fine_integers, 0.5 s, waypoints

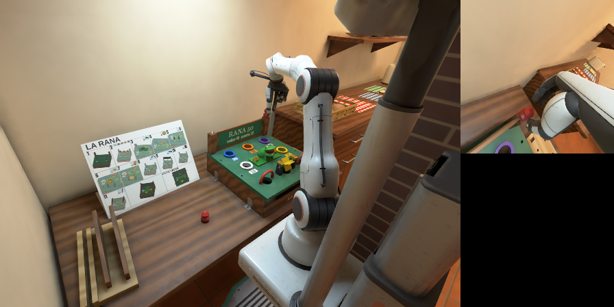R 643 -432 264, 0 0 -100, 50 -87 0, 49, tips 22 31 176, 33 102 178, 9 101 178, -15 60 85, -32 58 77. Base. Camera -142 527 705, 64 -56 -52, -63 -77 5
64283,-43193,26422,30330,8063,26,4896,2158,3118,17650,3324,10167,17793,850,10120,17812,-1460,5955,8453,-3172,5803,7689,0,0,0

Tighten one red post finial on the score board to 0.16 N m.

63817,-44756,26218,30392,8064,92,4797,2152,3199,17646,3336,10159,17788,849,10083,17813,-1448,5766,9292,-3055,5595,8418,15,0,3
